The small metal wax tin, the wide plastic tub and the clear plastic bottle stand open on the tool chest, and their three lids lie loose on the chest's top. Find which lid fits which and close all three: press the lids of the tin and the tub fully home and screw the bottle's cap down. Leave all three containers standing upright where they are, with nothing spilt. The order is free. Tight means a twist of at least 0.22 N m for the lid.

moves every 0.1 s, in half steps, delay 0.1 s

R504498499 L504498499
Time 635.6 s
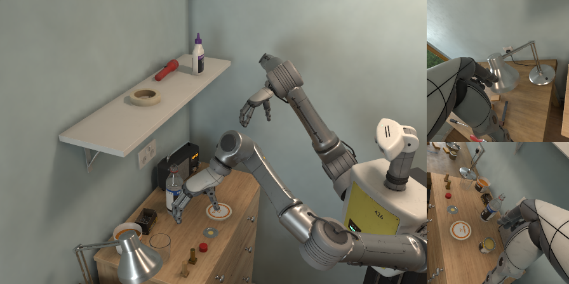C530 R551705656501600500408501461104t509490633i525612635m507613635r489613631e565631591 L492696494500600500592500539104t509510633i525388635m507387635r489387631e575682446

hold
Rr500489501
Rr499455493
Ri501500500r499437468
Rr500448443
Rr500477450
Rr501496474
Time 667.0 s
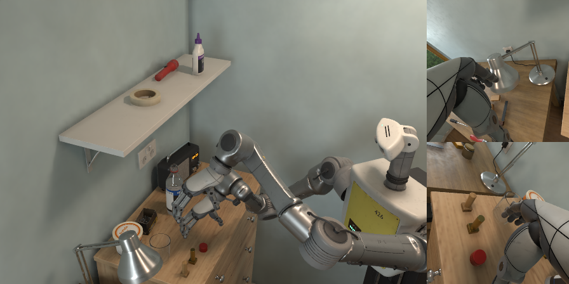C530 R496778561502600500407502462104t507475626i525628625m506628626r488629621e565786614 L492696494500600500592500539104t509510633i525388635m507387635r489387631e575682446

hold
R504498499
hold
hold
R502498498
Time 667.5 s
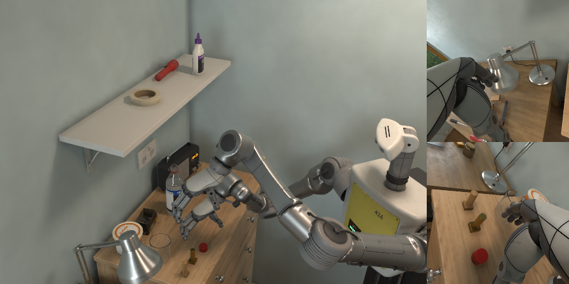C530 R496779561502600500408502462104t507475626i525628625m506628626r488629621e566786615 L492696494500600500592500539104t509510633i525388635m507387635r489387631e575682446

R501498496
hold
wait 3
Rt500501501i500497503m500499501r500496502
Rt501506504i501491507m500494504r499473505
Rt501512506i501488508m500489507r499428487
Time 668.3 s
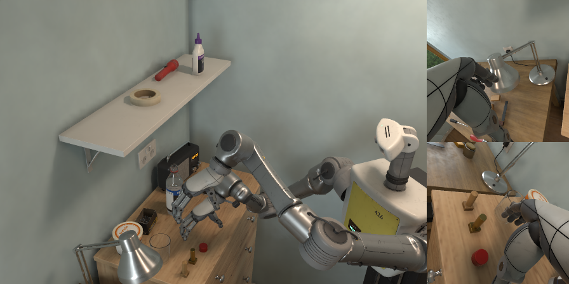C530 R496779561502600500408502462104t507475626i525628625m506628626r488628622e566786615 L492696494500600500592500539104t509510633i525388635m507387635r489387631e575682446

Rt502513506i501485508m500487508r501423458
Ri500492504m500490506r502450451
hold
hold
Rr500500494
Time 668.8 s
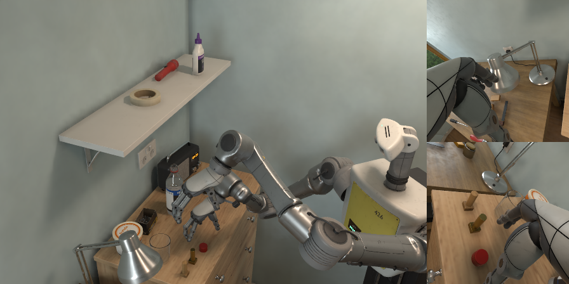C530 R496779561502600500408502462104t509489633i526613635m506613635r489543578e566786615 L492696494500600500592500539104t509510633i525388635m507387635r489387631e575682446

Rr500501495e498492512
Re492466550
Re487436585
Re487418595
Re486408589
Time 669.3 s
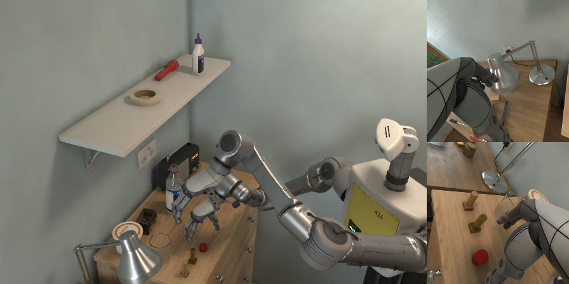C530 R496779561502600500408502462104t509490633i525613635m506613636r489544572e565780625 L492696494500600500592500539104t509510633i525388635m507387635r489387631e575682446

Re487402581
Re487396571
Re488392561
Re488392551
Re486388539
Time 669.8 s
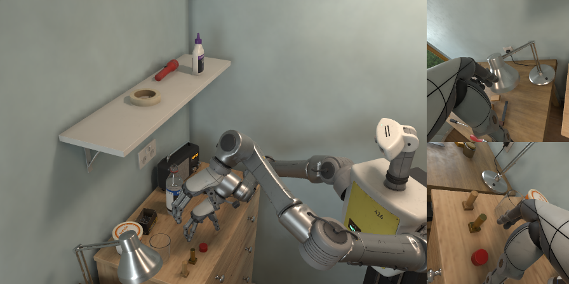C530 R496779561502600501408502462104t509490633i525612635m506613636r489544572e561753645 L492696494500600500592500539104t509510633i525388635m507387635r489387631e575682446

Re489394530
R502496502e489400518
Re489408510
Re490418504
Re489426498
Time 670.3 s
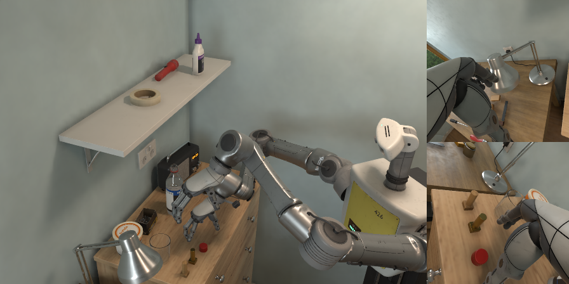C530 R496779561502600500408502461104t509490633i525612635m506613636r489544572e558726651 L492696494500600500592500539104t509510633i525388635m507387635r489387631e575682446

Re493430497
R502496502e495454497 Le497502509
Re495466495
hold
hold
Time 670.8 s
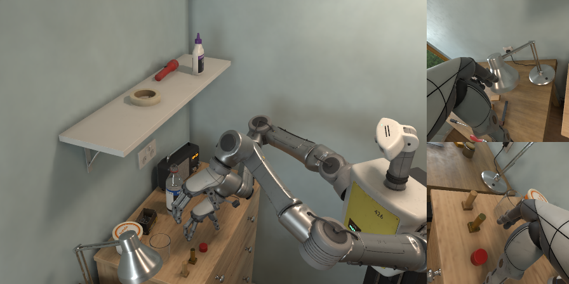C530 R496779561502600500408502461104t509490633i525612635m506613636r489544572e557712651 L492696494500600500592500539104t509510633i525388635m507387635r489387631e575682446

hold
R504514499498500502500t501504501i500499501m501499500
R502530500499500504500t501507501i500495501m501495500
R502542500501500504500t502510501i500492501m500492500
R502546498t502510500i500491500m500490500
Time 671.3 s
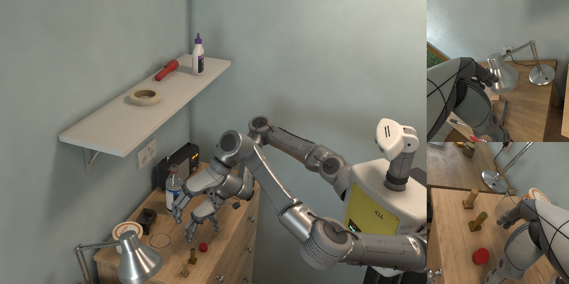C530 R496782561501600499408500461100t509494634i525610635m507611636r489544572e557714651 L492696494500600500592500539104t509510633i525388635m507387635r489387631e575682446

R504546497t502510500i500490500m500490500
R504542499t502510500i500491500m500489500
R504536499t502510500i500490500m500489500
R504526497t502509500i500490500m500489500
R504518499t501503500i500492500m500495500
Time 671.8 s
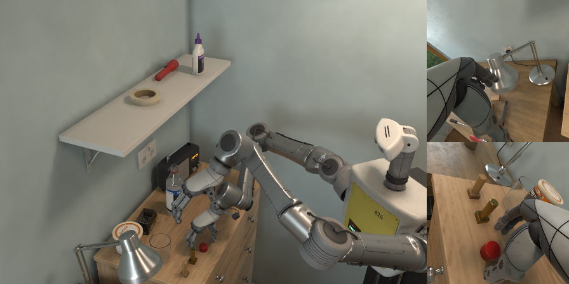C530 R496794561500600500408500461068t512510634i525594636m507594636r489544572e556722650 L492696494500600500592500539104t509510633i525388635m507387635r489387631e575682446

R502510500t500503500i500497500m500495500
Rt500499500m500499500
Rt500506499i500498499m500496499r500500499
Rt500501500i500499500m500499500
R504498499t500503500i500498500m500497500
Rm500499500
Rt501504500i500495500m500495500r500500501
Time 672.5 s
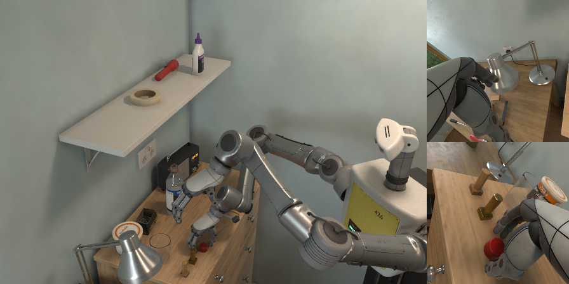C530 R496797561500600500408500461052t513517634i525586636m507585635r489544571e556724650 L492696494500600500592500539104t509510633i525388635m507387635r489387631e575682446

Rt501504500i500495500m500495500
Rt501504500i500495500m500495500
Rt501504500i500494500m500495500
Ri500494500m500495500
Rt501503500i500494500m500495500
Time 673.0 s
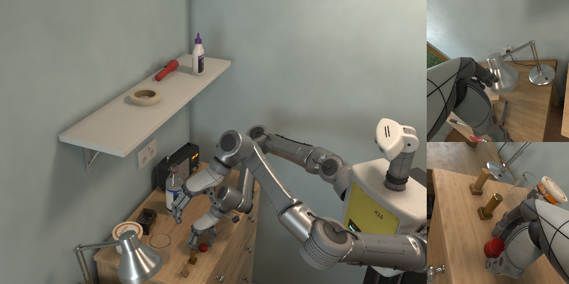C530 R496797561500600500408500461038t514523634i525577636m507577635r489544572e556724650 L492696494500600500592500539104t509510633i525388635m507387635r489387631e575682446

Rt501503500i500494500m500495500
Rt501503500i500494500m500495500
Rt501503500i500494500m500495500
Rt500501500i500498500m500499500
Rt501514497i499494498m500495498r500500498
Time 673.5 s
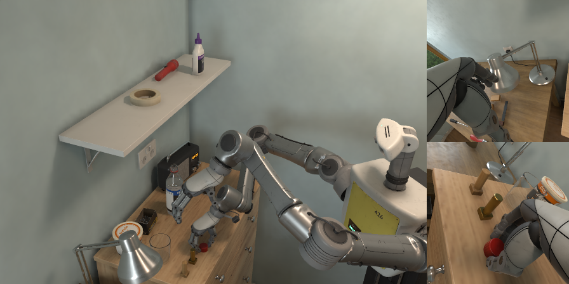C530 R496797561500600500408500461029t514525634i525570636m507571636r489544572e556724650 L492696494500600500592500539104t509510633i525388635m507387635r489387631e575682446

Rt503528492i498488496m499489495r500500497
Rt504537486i498482493m499484492r500500497
Rt503535487r500500497
Rt504535487i497480493m500482493r500500497
Rt504535487r500500497
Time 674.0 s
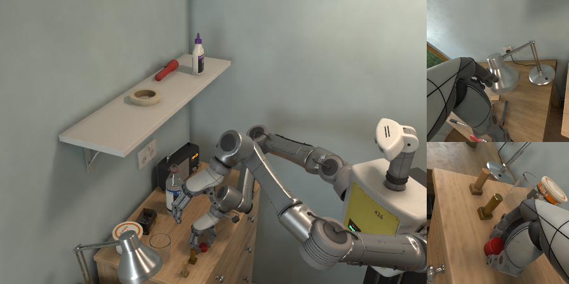C530 R496797561500600500408500461025t515528634i526569635m506570635r489544568e556724650 L492696494500600500592500539104t509510633i525388635m507387635r489387631e575682446

Rt504535487r500500497
Rt504536486i497481493r500501497
R502494498t504536486r500501497
R502470500t504536486r500501497
R499442506500498500500t504536486
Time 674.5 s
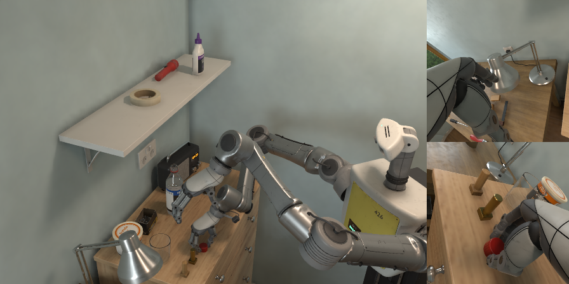C530 R496797561500600500408500461025t515528634i526569636m507570635r489545563e556724650 L492696494500600500592500539104t509510633i525388635m507387635r489387631e575682446

R489422522500488500500t504536486r500501498
R482414539500476500500t504536486
R474410551500470500500t504535486r500501499
R471410555500468500500t504535486
R471412557500468500500t504535486r500501500
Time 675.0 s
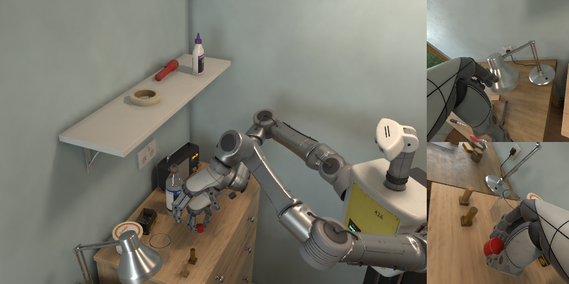C530 R491776570500600500416500446025t515528634i526569636m507570635r489546560e562707655 L492696494500600500592500539104t509510633i525388635m507387635r489387631e575682446

R471412557500470500500t504535487m499482492
R471412555500470500500t504535487
R472410555500468500500t504535487
R472412555500468498500t504535486
R472414555502468498500t504535486
